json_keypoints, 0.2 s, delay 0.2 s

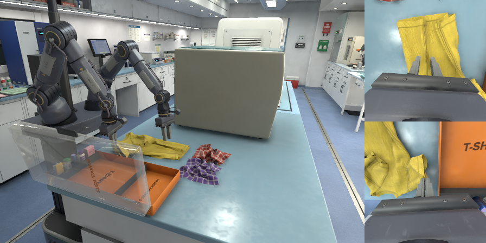R 384 -124 82, 0 11 -99, 0 -99 -11, 2. L 575 81 68, 15 -8 -99, -21 -98 4, 26. Base. Camera 1073 -946 579, -35 87 -34, 93 38 2
{"right": {"points": [383.5, -136.9, 201.4, 383.5, -113.2, 83.2, 383.5, -134.8, 80.9]}, "left": {"points": [556.4, 90.3, 186.1, 569.7, 58.8, 68.8, 579.5, 103.8, 66.9]}, "base": [0.0, 0.0, 0.000]}

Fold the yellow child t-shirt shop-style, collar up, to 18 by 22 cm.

{"right": {"points": [383.6, -136.7, 201.4, 383.7, -112.9, 83.3, 383.6, -134.9, 80.9]}, "left": {"points": [532.3, 135.9, 211.7, 539.0, 95.1, 96.0, 563.0, 142.4, 92.9]}, "base": [0.1, 0.0, 0.000]}
